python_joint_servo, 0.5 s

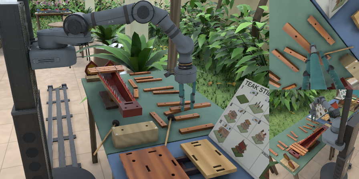R joints 44 -23 71 66 -9 44 -32, 640 -275 93, 9 -1 -100, -3 -100 1, 41. Torso joints 856. Base. Camera 82 -1215 614, 28 88 -38, 95 -30 0
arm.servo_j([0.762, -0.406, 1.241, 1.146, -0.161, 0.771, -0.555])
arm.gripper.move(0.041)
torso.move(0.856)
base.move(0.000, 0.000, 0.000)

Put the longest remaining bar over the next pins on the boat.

arm.servo_j([0.865, -0.735, 0.941, 1.682, -0.110, 0.505, -0.242])
arm.gripper.move(0.030)
torso.move(0.855)
